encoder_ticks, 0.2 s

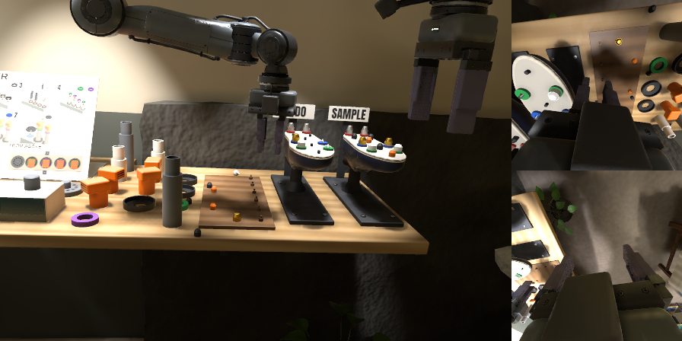R joints 20 -6 -16 82 0 -103 17, 525 -101 286, 0 0 -100, 0 -100 0, 94. L joints -12 0 6 99 -34 -87 -77, 349 239 159, 0 0 -100, -96 27 0, 27. Torso joints 710. Base. Camera 239 -600 345, 10 96 -27, 99 -8 6
2270,1982,1871,2984,2044,880,2241,94,1914,2050,2111,3178,1662,1054,1167,27,710,0,0,2048

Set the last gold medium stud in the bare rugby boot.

2270,1982,1870,2984,2044,881,2241,94,1886,2064,2062,3179,1789,1082,1334,27,710,0,0,2048
